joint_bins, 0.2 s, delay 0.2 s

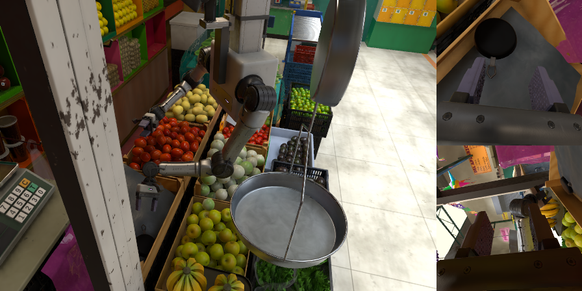R joints -10 51 -26 107 -11 26 -42, 411 -249 993, 64 77 0, 0 0 -100, 50. L joints 12 -9 -18 76 -48 -83 -64, 511 156 851, 35 60 -72, 92 -7 39, 60. Torso joints 499. Base. Camera 661 1122 1911, -37 -72 -59, -91 42 5

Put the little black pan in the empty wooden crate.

128 128 128 128 128 128 128 135 128 128 128 128 128 128 128 164 128 128 128 128
